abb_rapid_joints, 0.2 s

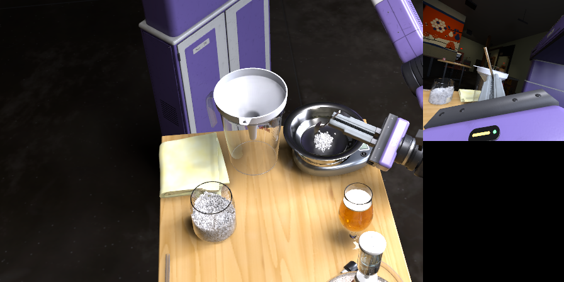R joints 16 53 46 60 38 102 48, 577 -467 204, -92 -31 24, -17 87 46, 5. Torso joints 554. Camera 1119 -1320 1217, -51 46 -73, 73 68 -8
MoveAbsJ [16.5,52.6,46.1,60.3,37.8,102.2,47.7], vmax, fine, tool0;
g_MoveTo 4.9;
Set_torso [554.4];

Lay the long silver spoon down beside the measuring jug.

MoveAbsJ [15.4,56.1,47.3,65.3,42.0,99.6,46.0], vmax, fine, tool0;
g_MoveTo 0.0;
